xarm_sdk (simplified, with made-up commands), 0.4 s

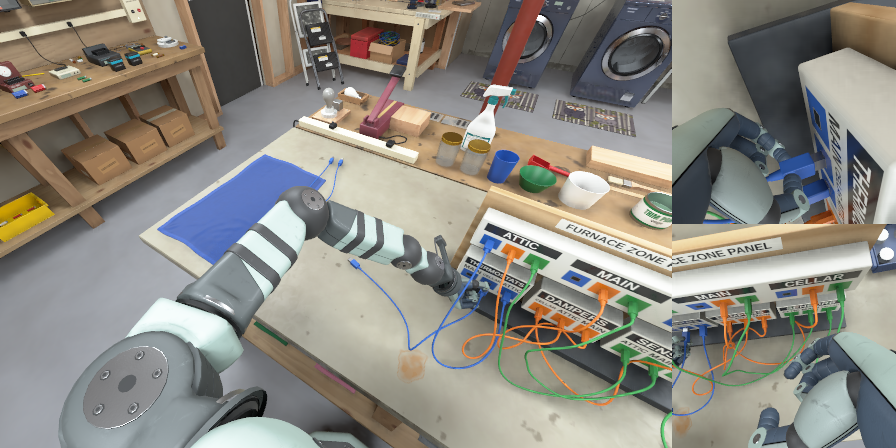R 466 -333 348, -20 79 -58, 59 -38 -72, 20, tips 14 17 90, 14 62 91, 5 37 63, -8 34 55. L 590 -77 73, 53 -84 -7, 11 -2 99, 3, tips 13 -27 91, 15 -48 93, 5 -38 52, -9 -36 47. Base. Head 33 48. Camera 121 42 679, 56 37 -74, 55 -84 0
right.set_servo_cartesian([465.7, -333.5, 347.8, -128.8, -23.0, 31.3])
right.set_gripper_position(211)
right.move_thumb(13.6, 16.9, 90.3)
right.move_index(13.9, 62.1, 91.3)
right.move_middle(5.3, 36.9, 62.6)
right.move_ring(-8.2, 34.1, 55.3)
left.set_servo_cartesian([590.2, -77.2, 73.3, 94.2, 4.8, 32.7])
left.set_gripper_position(31)
left.move_thumb(12.9, -27.3, 91.1)
left.move_index(15.1, -48.1, 92.8)
left.move_middle(5.2, -37.5, 52.4)
left.move_ring(-8.7, -36.1, 47.0)
base.move(0.0, 0.0, 0.0)
head.move(33.1, 47.6)

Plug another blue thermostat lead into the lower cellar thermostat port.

right.set_servo_cartesian([465.7, -333.4, 347.8, -129.0, -22.9, 31.4])
right.set_gripper_position(212)
right.move_thumb(13.7, 16.8, 90.3)
right.move_middle(5.3, 36.9, 62.7)
left.set_servo_cartesian([591.0, -81.6, 71.7, 94.0, 4.7, 32.7])
left.set_gripper_position(0)
left.move_thumb(16.4, -45.8, 81.0)
left.move_index(19.3, -30.9, 80.1)
left.move_middle(5.2, -37.6, 52.7)
left.move_ring(-8.7, -35.6, 47.4)
head.move(32.9, 47.6)
